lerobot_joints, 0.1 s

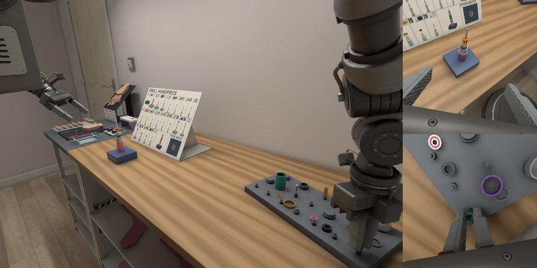R joints 72 93 -131 76 -32 13 58, 172 -753 50, 0 -1 -100, 37 -93 1, 12. L joints 92 41 -123 102 -13 11 72, 542 129 210, 13 -72 -68, -98 -18 0, 110. Torso joints 854. Camera -221 -543 390, 93 21 -31, 20 -98 -5
{"right_j1.pos": 71.7, "right_j2.pos": 93.2, "right_j3.pos": -130.5, "right_j4.pos": 76.1, "right_j5.pos": -32.0, "right_j6.pos": 12.5, "right_j7.pos": 58.1, "right_grip.pos": 11, "left_j1.pos": 91.6, "left_j2.pos": 41.1, "left_j3.pos": -123.2, "left_j4.pos": 102.2, "left_j5.pos": -13.4, "left_j6.pos": 11.1, "left_j7.pos": 71.9, "left_grip.pos": 100, "t1.pos": 854.1}

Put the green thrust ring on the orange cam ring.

{"right_j1.pos": 75.0, "right_j2.pos": 98.4, "right_j3.pos": -121.4, "right_j4.pos": 83.8, "right_j5.pos": -43.9, "right_j6.pos": 6.3, "right_j7.pos": 56.1, "right_grip.pos": 8, "left_j1.pos": 91.6, "left_j2.pos": 41.1, "left_j3.pos": -123.3, "left_j4.pos": 102.2, "left_j5.pos": -13.4, "left_j6.pos": 11.1, "left_j7.pos": 71.9, "left_grip.pos": 100, "t1.pos": 854.1}
